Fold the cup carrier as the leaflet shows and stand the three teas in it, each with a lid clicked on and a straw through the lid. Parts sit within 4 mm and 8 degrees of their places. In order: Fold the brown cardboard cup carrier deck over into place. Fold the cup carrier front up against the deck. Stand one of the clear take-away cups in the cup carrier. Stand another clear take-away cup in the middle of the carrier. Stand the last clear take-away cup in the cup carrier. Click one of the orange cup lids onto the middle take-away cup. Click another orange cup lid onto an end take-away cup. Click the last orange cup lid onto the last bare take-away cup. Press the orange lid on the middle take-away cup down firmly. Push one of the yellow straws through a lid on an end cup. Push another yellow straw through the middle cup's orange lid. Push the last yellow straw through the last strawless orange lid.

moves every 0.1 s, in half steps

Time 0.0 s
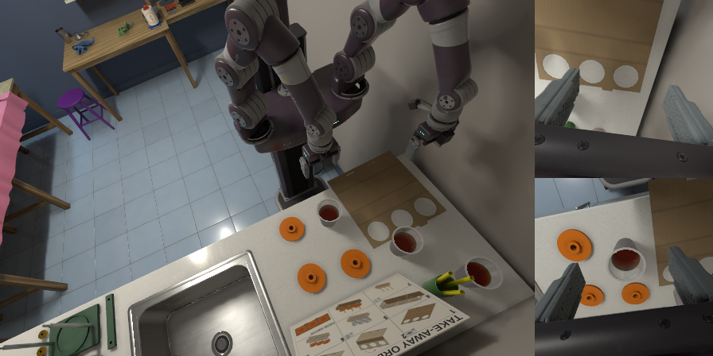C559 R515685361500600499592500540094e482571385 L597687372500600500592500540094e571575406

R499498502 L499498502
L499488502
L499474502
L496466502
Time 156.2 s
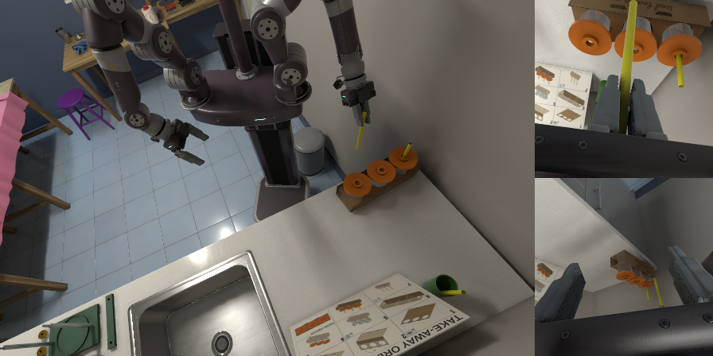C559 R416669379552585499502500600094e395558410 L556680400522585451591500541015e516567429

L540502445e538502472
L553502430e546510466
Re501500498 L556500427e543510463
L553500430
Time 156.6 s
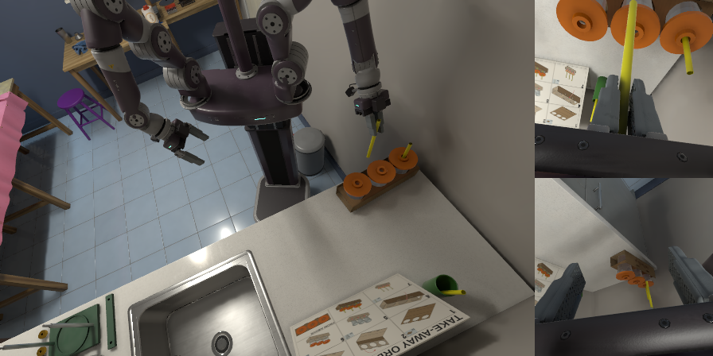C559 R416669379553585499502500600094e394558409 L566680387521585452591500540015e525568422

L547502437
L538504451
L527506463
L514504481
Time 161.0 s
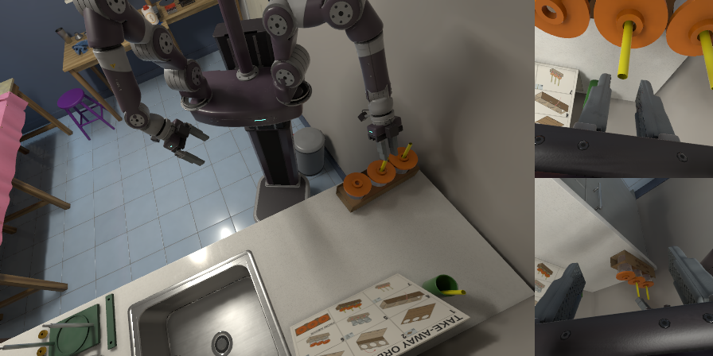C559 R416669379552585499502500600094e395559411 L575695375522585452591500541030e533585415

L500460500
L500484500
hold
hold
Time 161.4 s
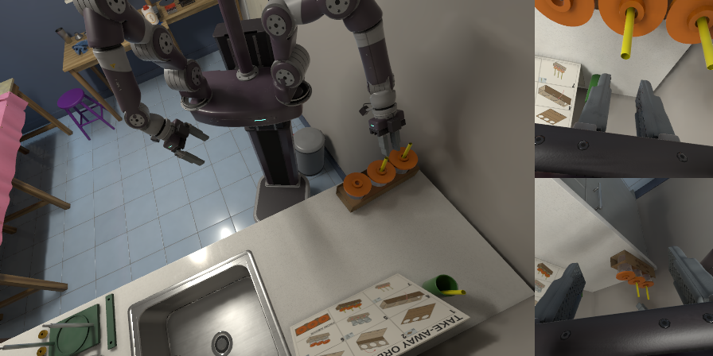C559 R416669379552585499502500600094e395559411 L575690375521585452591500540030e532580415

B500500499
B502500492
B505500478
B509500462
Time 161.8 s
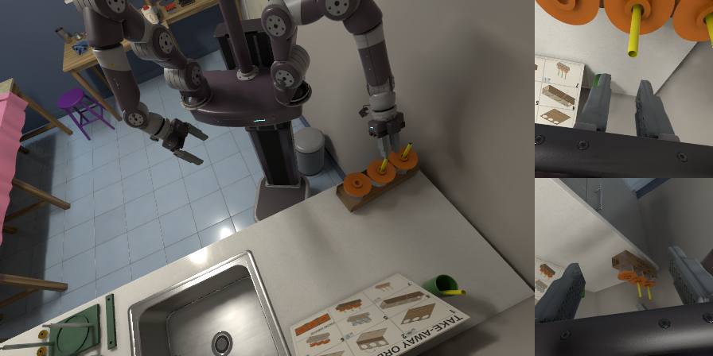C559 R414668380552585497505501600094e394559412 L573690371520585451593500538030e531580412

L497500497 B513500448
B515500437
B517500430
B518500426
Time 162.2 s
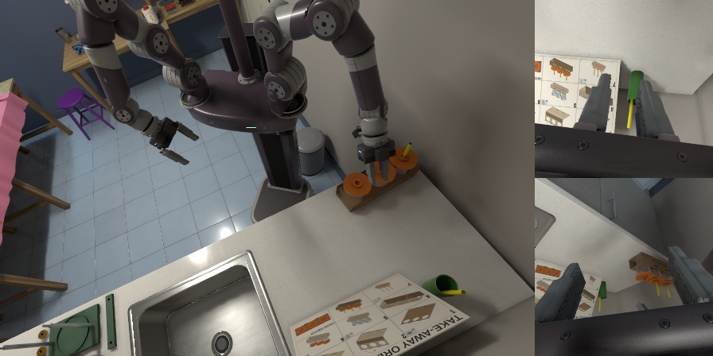C559 R400669381551585487525500597094e385559418 L554690341510585448598500518030e519580387

B517500430
B515500435
B513500443
L500496506500500500500 B510500456
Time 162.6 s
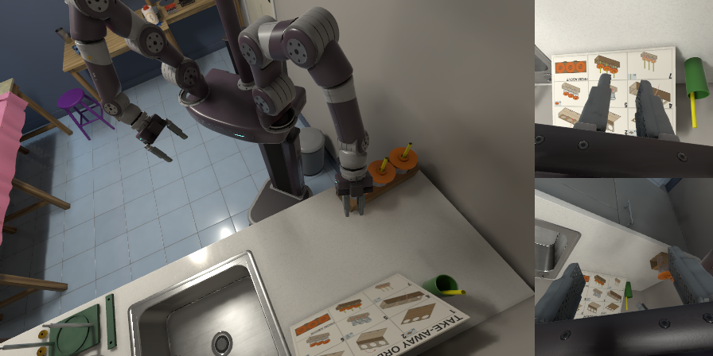C559 R389669385548585479540500592094e381559423 L534690320501585447600500502030e510580374

B507500472
L502498504 B503501486
B495505489
B485511479
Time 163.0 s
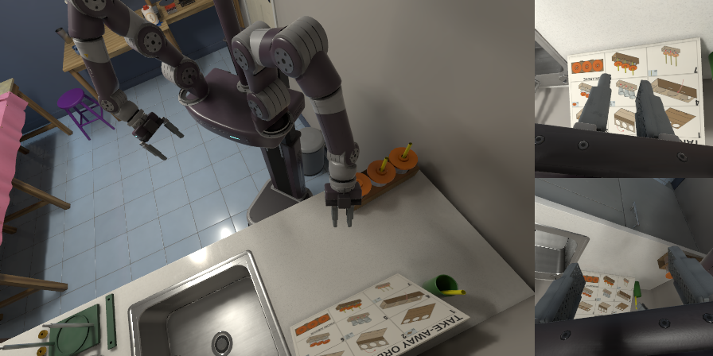C559 R385669387547585476546500589094e381559426 L526690314498585448600500496030e506580369

B474520463
B465528448
B459534437
B455537431
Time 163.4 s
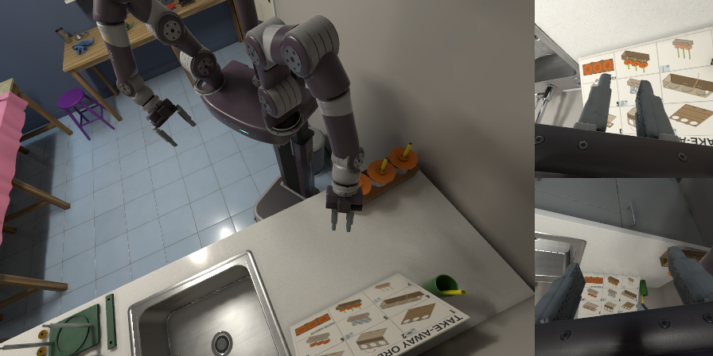C559 R396669403543585469558500582094e397558441 L526690310491585448598500482030e513580367

B453538428
B454538430
B458535434
B465529444
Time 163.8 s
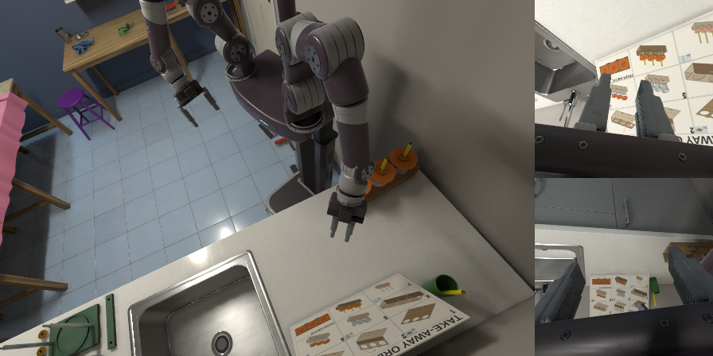C559 R415668420536585461573501568094e422559458 L523690304480585451593500463030e521580363

B473522458
B482515473
B492506488
hold
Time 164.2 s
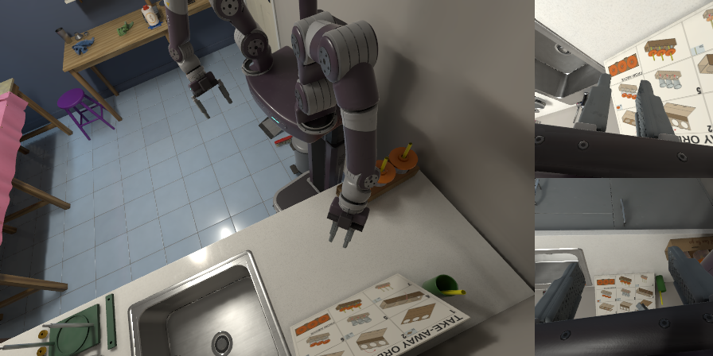C559 R425668426532585458579501562094e434559463 L522690301476585453589501455030e524580360

hold
hold
hold
hold
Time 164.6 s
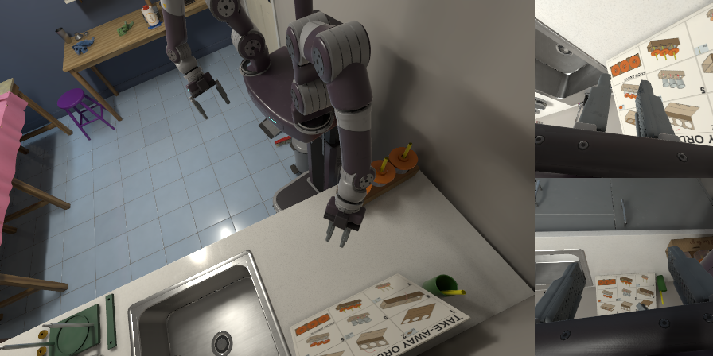C559 R422669427532585459579500562094e434559463 L520690301476585453589500455030e525580360

hold
hold
hold
L502498501500498500530
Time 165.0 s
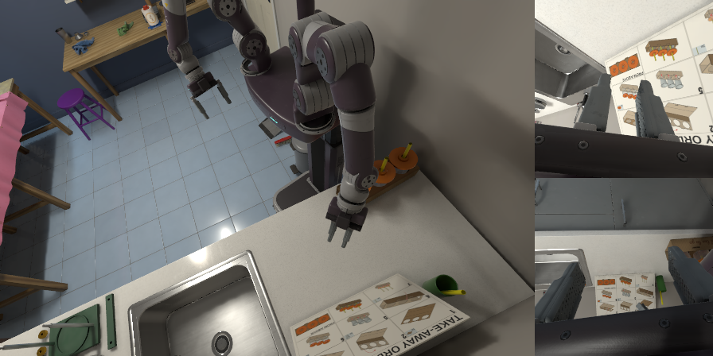C559 R423669426532585459579500562094e434559463 L521690301476585453589500455030e525580360

L531496492503492500500
L564494481505486497500
L593494472508480497500
L610494465511474496500
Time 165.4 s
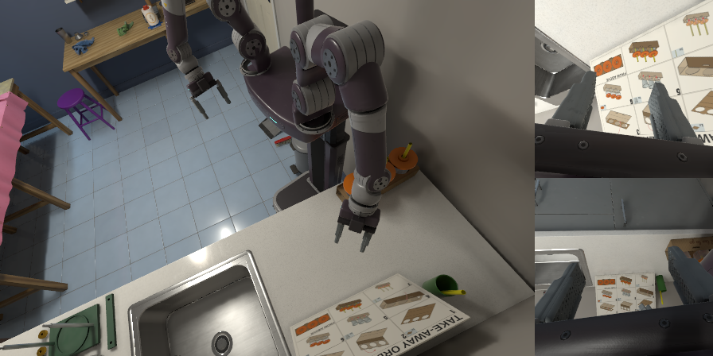C559 R423669427532585459579500562094e434559463 L533689298481587454593501463060e530579356

L616494463512472495500
L618496465511472494500
L617496466511472494500
L618498467511470494500
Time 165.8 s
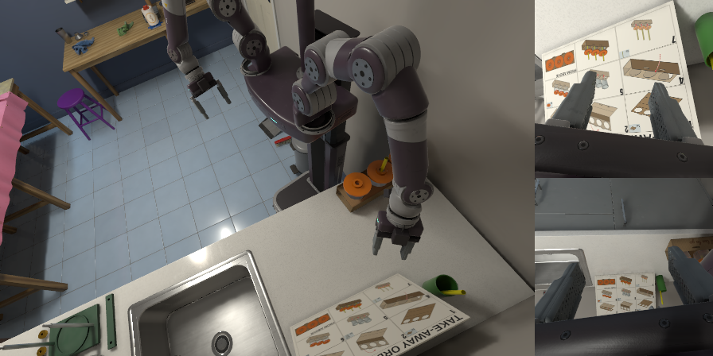C559 R423669426532585459579500562094e434559463 L557689291492591460598501482060e541580349

L617500466511470494500
L617504466508470494500
L617510466509472492500
L610518468511472494500
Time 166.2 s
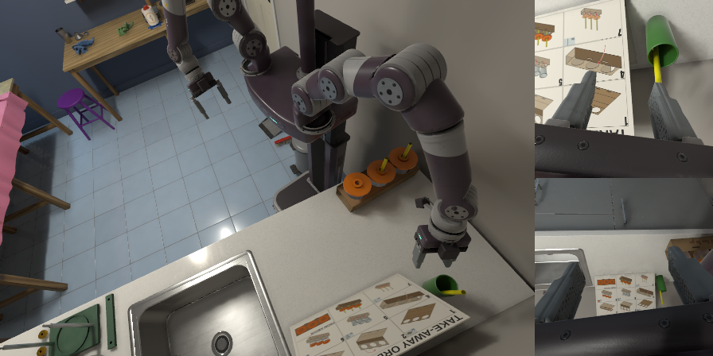C559 R423669426532585459579500562094e434559463 L582690284503594466600498503060e551587343

L588528475510476495500
L561534484505480494500
L531522492
L508508499500496497500
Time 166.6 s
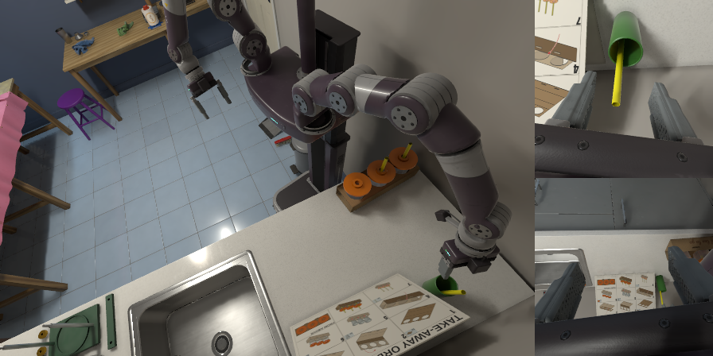C559 R423668426532585459579500562094e434559463 L596697280509596472599495516060e557598339

L499498502
hold
L498498499500500500497
L500500484502500501500
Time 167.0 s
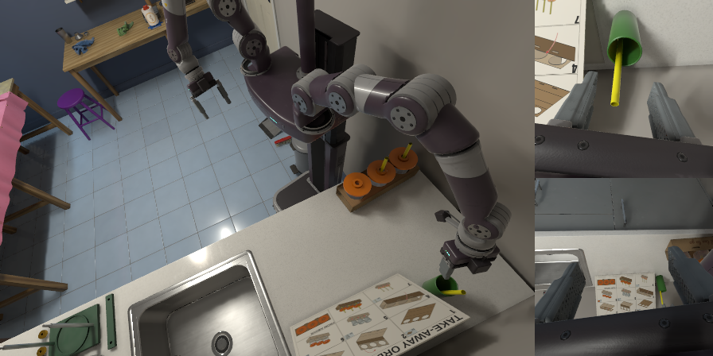C559 R423669427532585459579500562094e434559463 L596697280510596472598495517057e557598339

L501500472502500501497
L500500463502500501500
L499500462503500503497
L499502462
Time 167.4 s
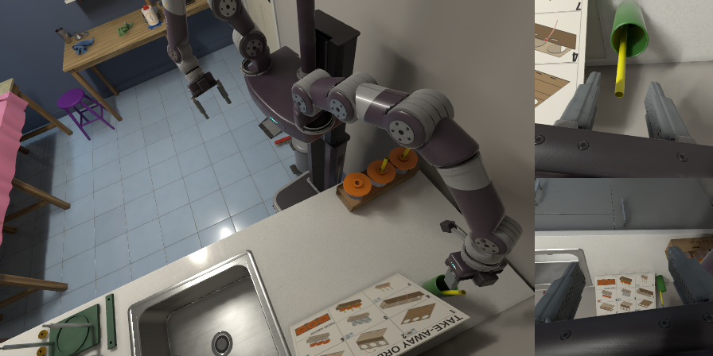C559 R423669426532585459579500562094e434559463 L597697273508596474599496516051e557605335

L499508467500500503497
L501524480
L501540493499500502497
L499550504
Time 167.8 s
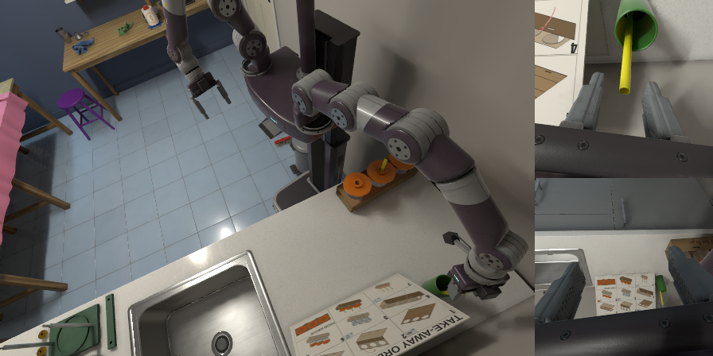C559 R423669426532585459579500562094e434559463 L597704268506597475599498517045e558615332

L499550507500500500497
L499548507
L499544507498500499497
L500528506
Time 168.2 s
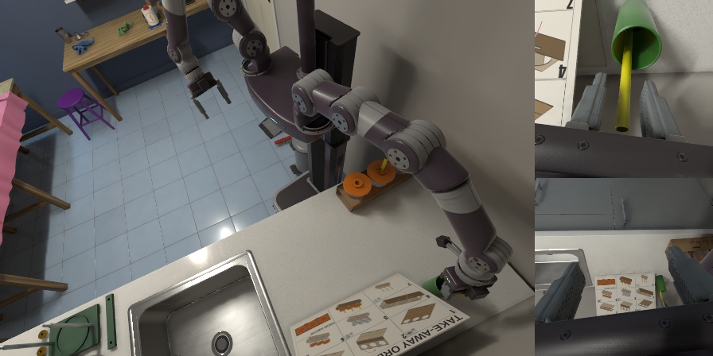C559 R423669426532585459579500562094e434559463 L597713269506597475599498516039e559620331

L500508503498500499497
hold
L497498503500500500497
hold
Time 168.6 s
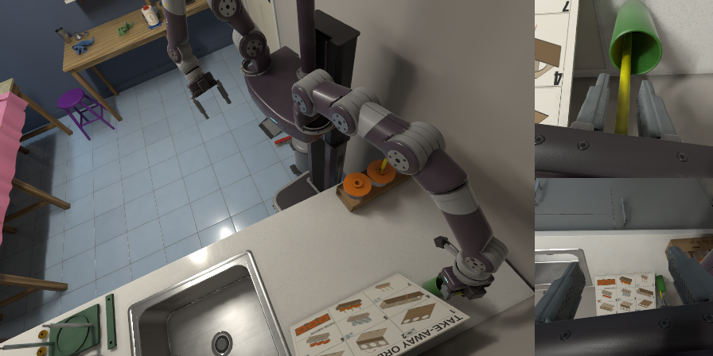C559 R423669426532585459579500562094e434559463 L597714269507597475599498516033e559621331

L499498502500500500497
hold
L499498502500500500497
hold
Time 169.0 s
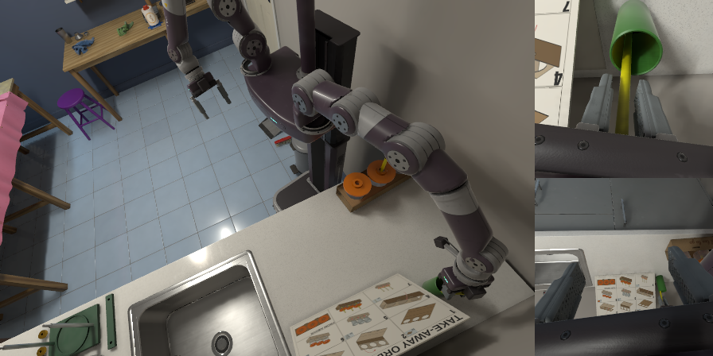C559 R423669426532585459579500562094e434559463 L597714269507597475599498516027e559621331

L499498504500500500497
hold
L499496502500500500497
hold
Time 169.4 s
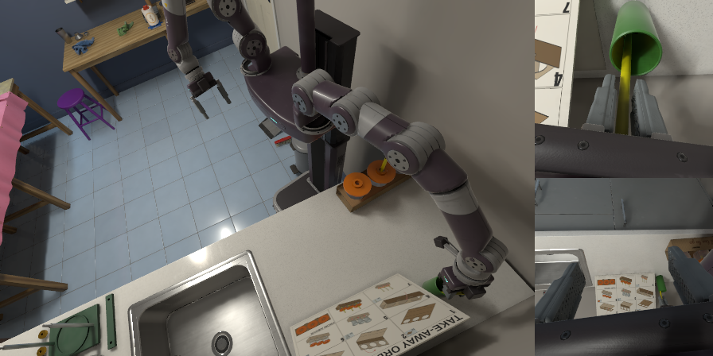C559 R423669426532585459579500562094e434559463 L597714269507597475599498516021e559621331

L499498502500500500497
hold
L500498503500500500497
hold
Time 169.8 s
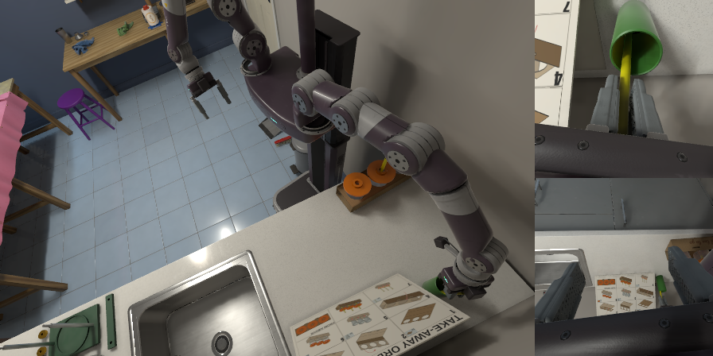C559 R423669426532585459579500562094e434559463 L597714269506597475599498516016e559621331

L499498502500500500497
hold
hold
hold
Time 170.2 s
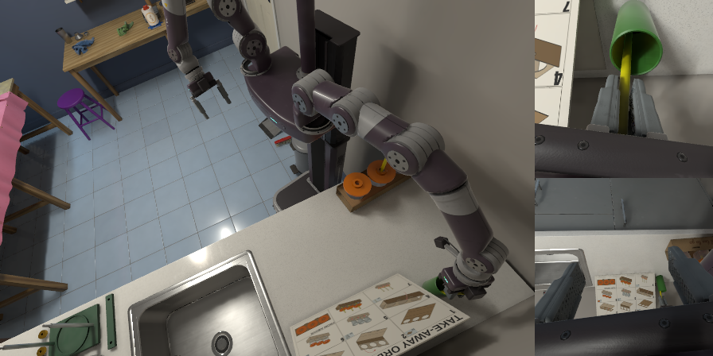C559 R423669426532585459579500562094e434559463 L597714269506597475599498516016e559622331

hold
L499472502
L498446499
L498424496
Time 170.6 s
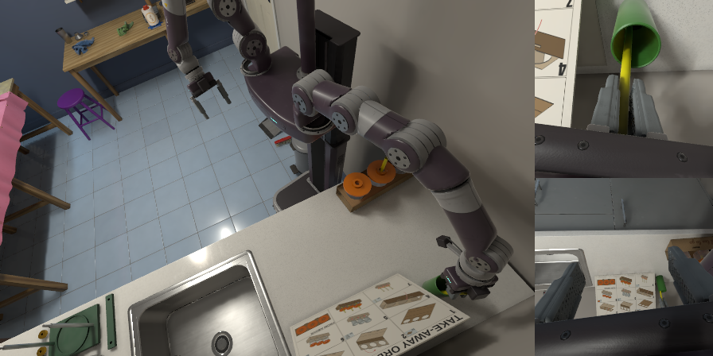C559 R423669426532585459579500562094e434559463 L597709268506597475599498516016e559618331

L498416496
L498410496500500500500
L497412497
L489416509
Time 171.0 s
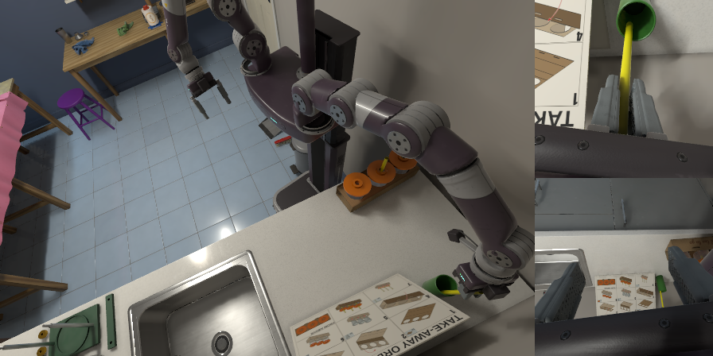C559 R423669426532585459579500562094e434559463 L597692267507596475599497517016e557607333

L481424525
L470440543
L464454556
L464468556
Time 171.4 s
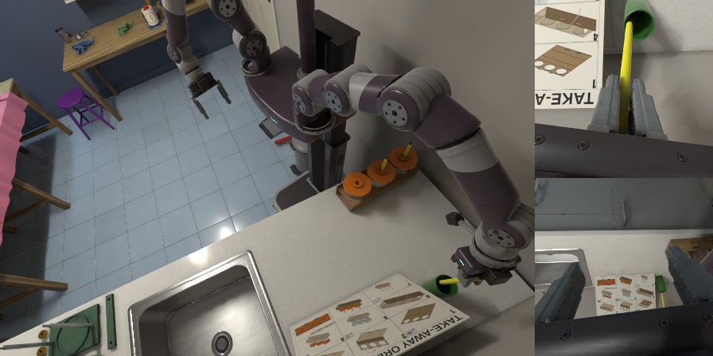C559 R423669426532585459579500562094e434559463 L592679274507596474599497517016e552591340

L470474550
L481486531
hold
hold
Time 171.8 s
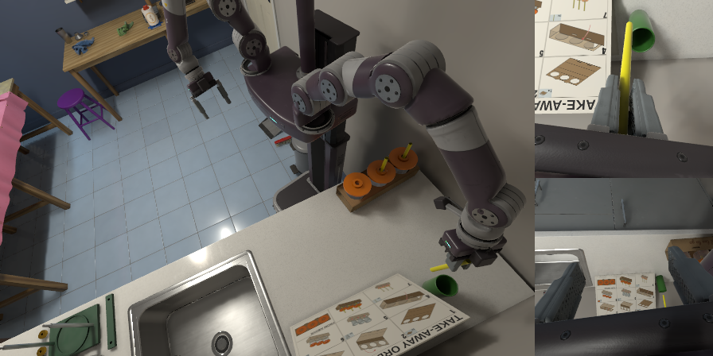C559 R423669427532585459579500562094e434559463 L587676281507596475599497517016e549584344

hold
hold
B506495501
B517487502
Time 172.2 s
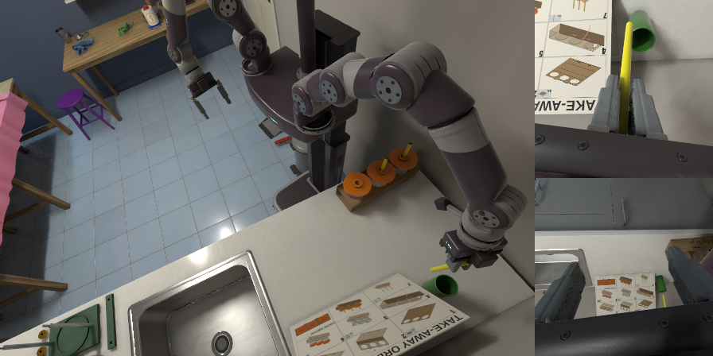C559 R423668426532585459579501562094e433559463 L587676281506597475599498517016e548584344

B530479503
B540472503
B547466504
B550464505
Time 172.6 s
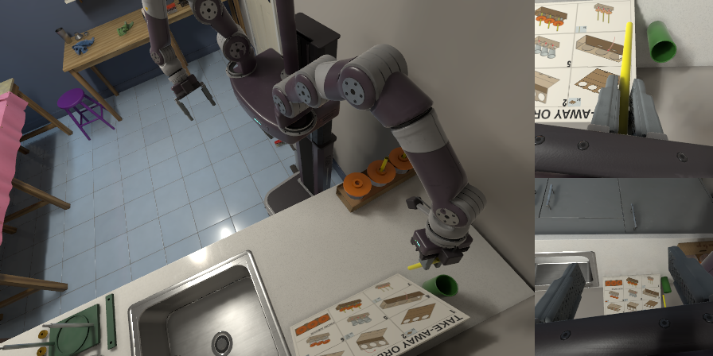C559 R404669427533585459578500563094e413559463 L569676283507597475598498517016e530584345

B548465505
B544468504
B536474503
B526482502
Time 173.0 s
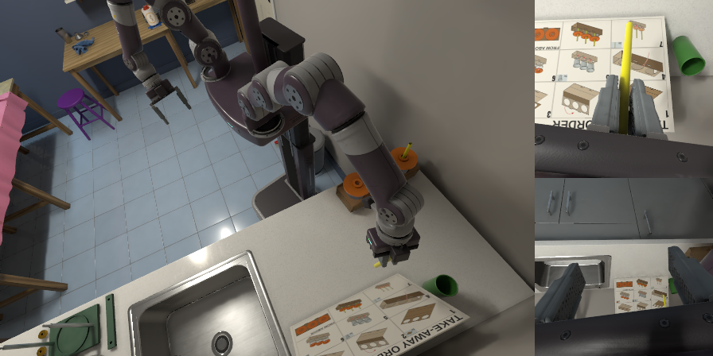C559 R380669426533585459577500564094e392559463 L548676285507597475598497519016e509585346

B513490501
L507500501
hold
hold
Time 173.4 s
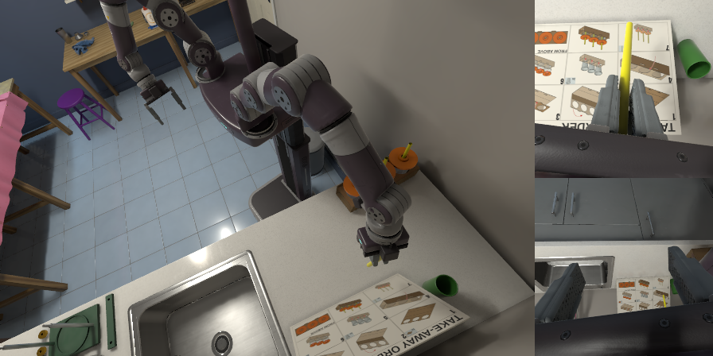C559 R377668426533585459577500564094e388558464 L545676285507597475598498519016e505584347

hold
hold
hold
hold
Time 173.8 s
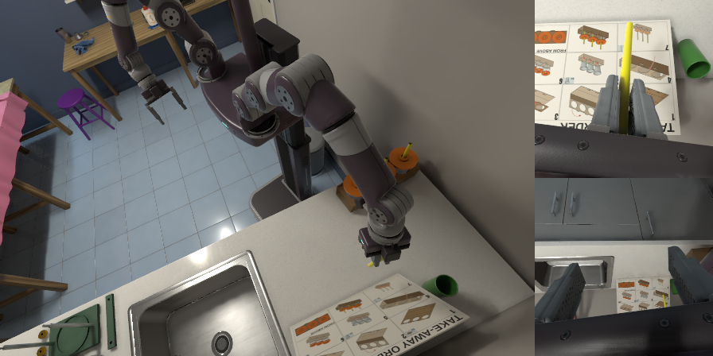C559 R377669426533585459577500564094e387559463 L545676285507597475598498519016e505584347

hold
hold
L502496531498478499500
L500492561498454499500
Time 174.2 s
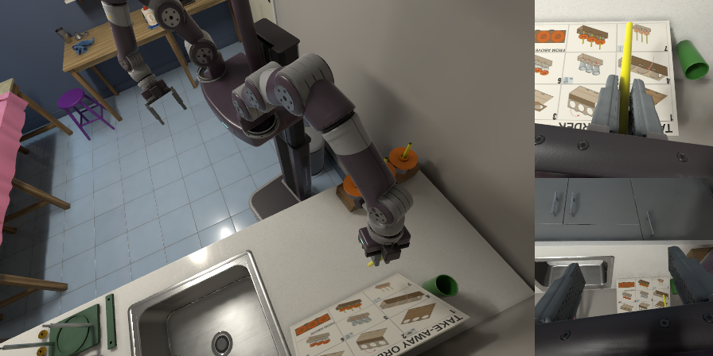C559 R377668426533585459577500564094e387559463 L545676287509597475597497524015e505583348

L497490580497442497497
L496490587498436496500
L496494590500434497500
L501496588500434497500
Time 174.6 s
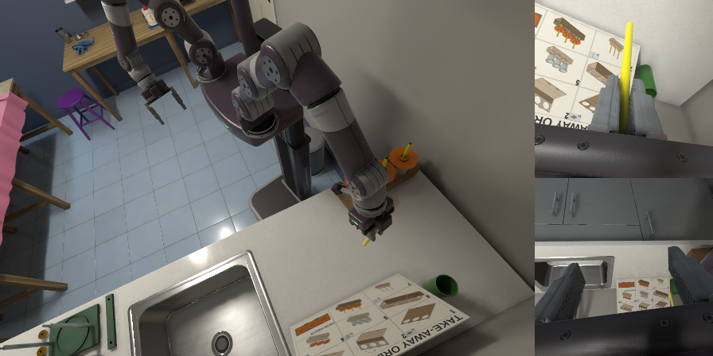C559 R377669427533585459577500564094e387559463 L544675304521596480577497564015e500574356

L500496585500434497500
L498496588500434497500
L496498590498434496500
L495500591498434496500
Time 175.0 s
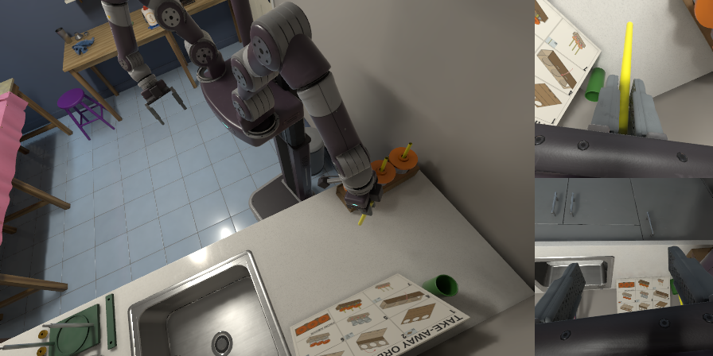C559 R377669426533585459577500564094e387559463 L544675321530595490539497592015e496569363

L494500590500434497500
L492502588500434497500
L491508590500434497500
L489512589500436497500
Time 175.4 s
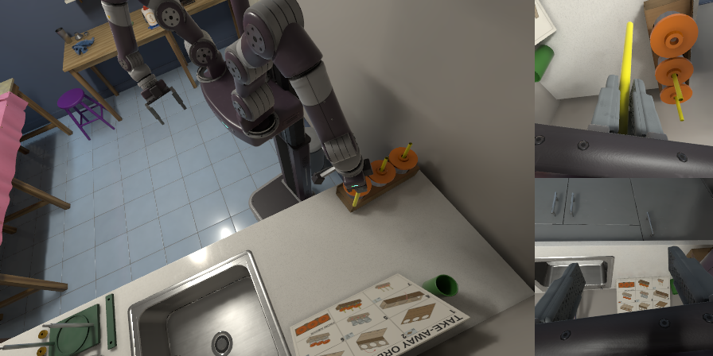C559 R377669426533585459577500564094e387559463 L542676339533594504493499600015e494567369

L487518579500440497500
L486520565500446497500
L490514539498468499500
L495504515500488500500
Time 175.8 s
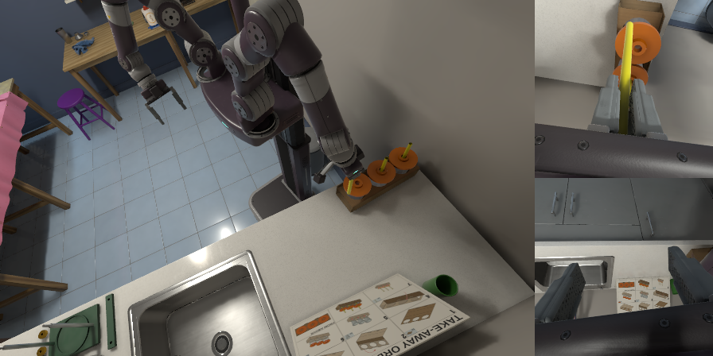C559 R377669426533585459577500564094e387559463 L540679352531594514459500591015e494568371

hold
hold
hold
hold
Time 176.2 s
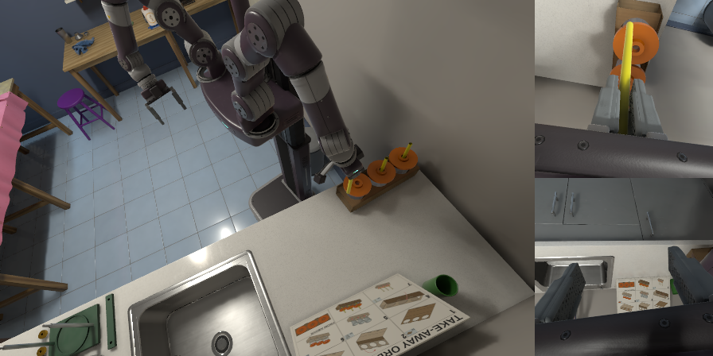C559 R377669426533585459577500564094e387559463 L540679352531594514458500591015e494568371

hold
hold
hold
L517500520
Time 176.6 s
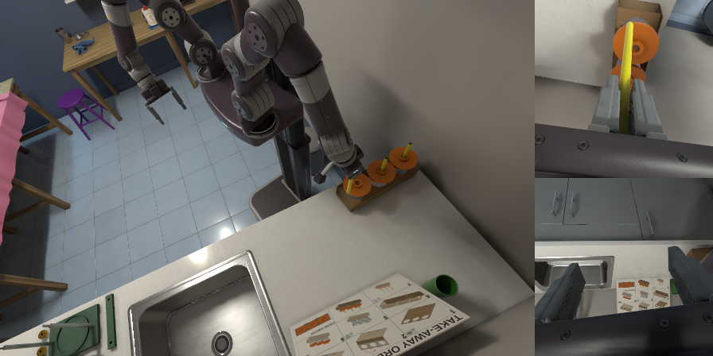C559 R377669426533585459577500564094e387559463 L540679352531594514458500591015e494568371

L534502540
L542502547498500499500
L537504543
L531506535
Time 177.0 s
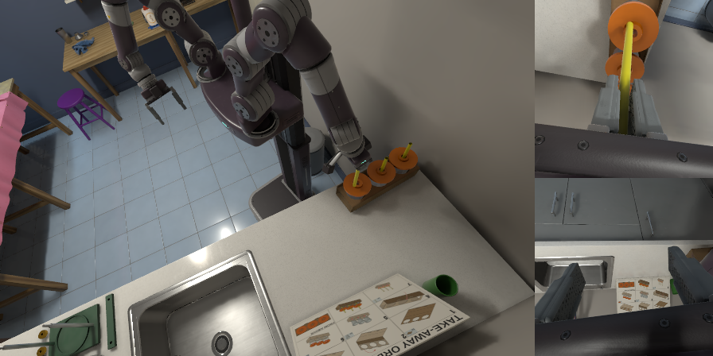C559 R377669426533585459577500564094e387559463 L547680360531594514458500591015e498568375

L523508528
L512504516
L505500507
hold
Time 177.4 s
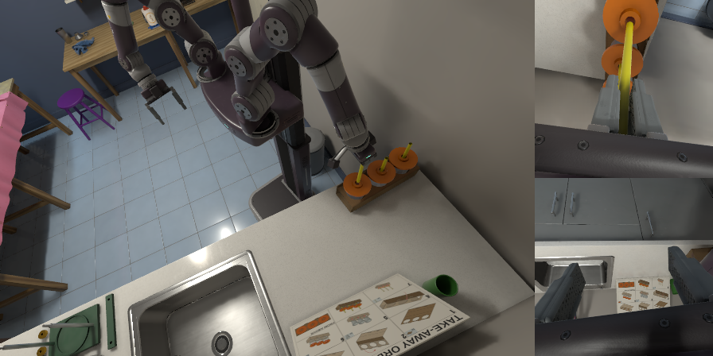C559 R377669426533585459577500564094e387559463 L550682364531594514458500591015e501569376

hold
L497508500
L497518500
L499524502
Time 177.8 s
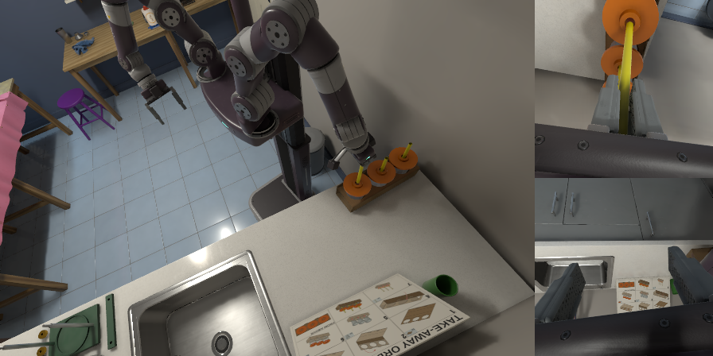C559 R377669426533585459577500564094e387559463 L550684364531594514458500591015e502571375

L499524502
L499516502
hold
hold
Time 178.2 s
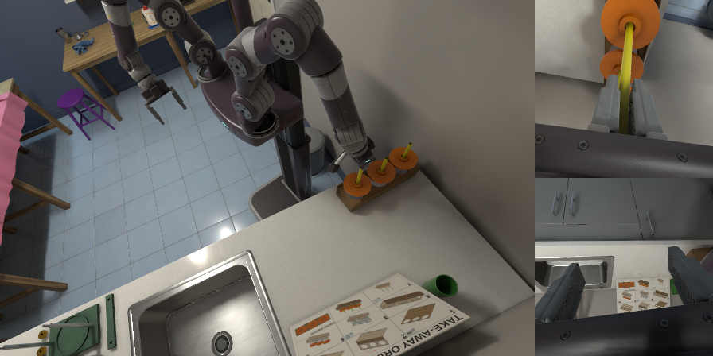C559 R377669426533585459577500564094e387559463 L551687364531594514458500591015e503573374

hold
L499526502
L499554502
L499570502e530550478
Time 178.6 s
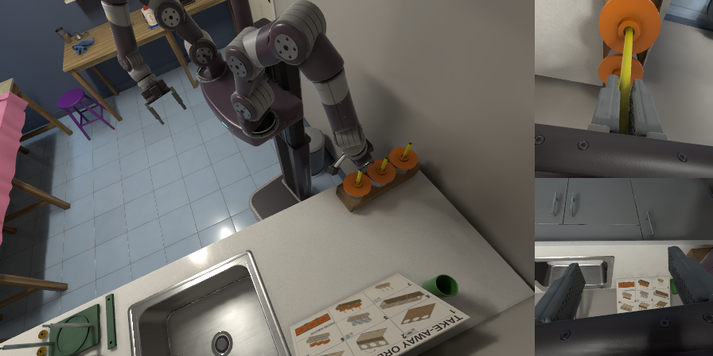C559 R377669427533585459577500564094e387559463 L550695364531594514458500591015e507580372

Re499500502 L500570500e526556483
Re500498500 L498572499e519562487
L497568500
L496554502
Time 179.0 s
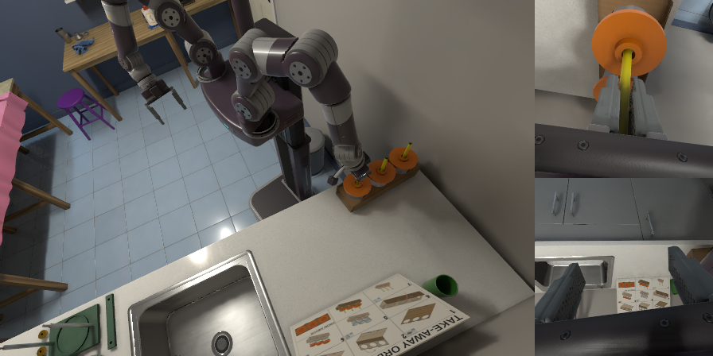C559 R377668426533585459577501564094e387559463 L551708364531594515458500591015e510589370

L499540502
L499528502
L499520502
L499510502
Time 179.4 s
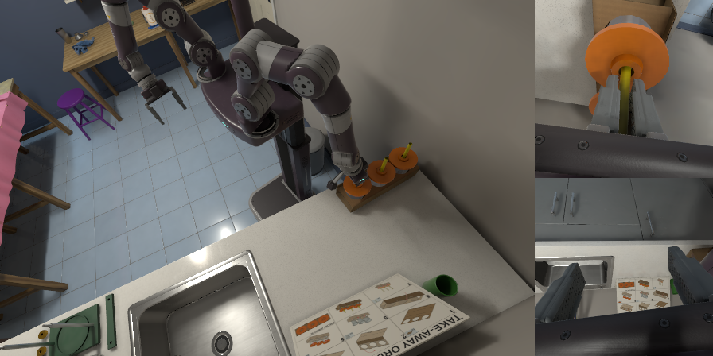C559 R377669426533585459577500564094e387559463 L551715364531594514458500591015e511596369

L497502500500500500515
L497502500
hold
hold
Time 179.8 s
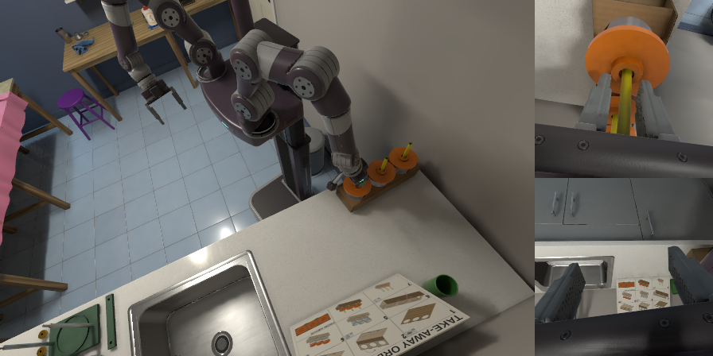C559 R377669426533585459577500564094e387559463 L551716364531594514458500591030e512597369

hold
hold
L499470502
L499440502
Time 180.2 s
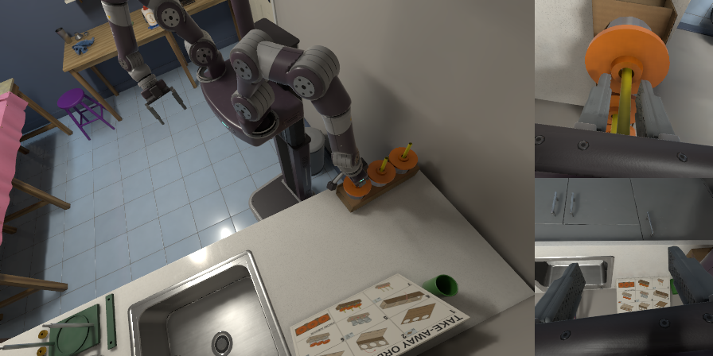C559 R377669426533585459577500564094e387559463 L551714364531594514458500591030e511595369

L499420502
L493418505500500500530
L473430513
L449444525
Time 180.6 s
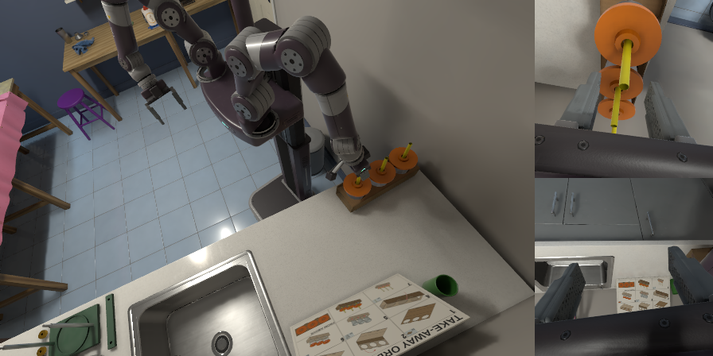C559 R377669426533585459577500564094e387559463 L548698365532594514458501591061e505581373

L433456532
L429462533e445460529
L431466533e447464528
Re497498500 L440472530e455468524
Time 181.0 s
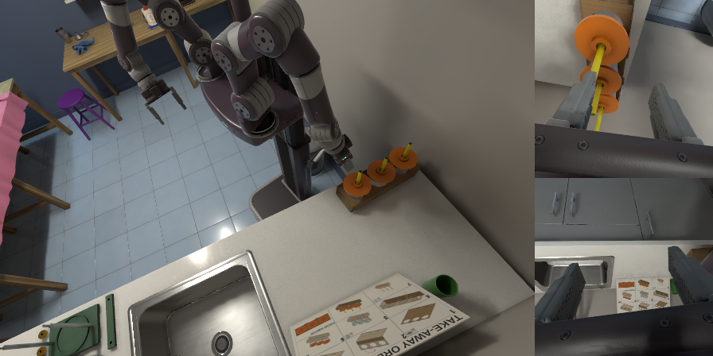C559 R377669426533585459577500564094e387558463 L535689371532594514458501591060e493572379

L463484518
hold
L499500502
hold
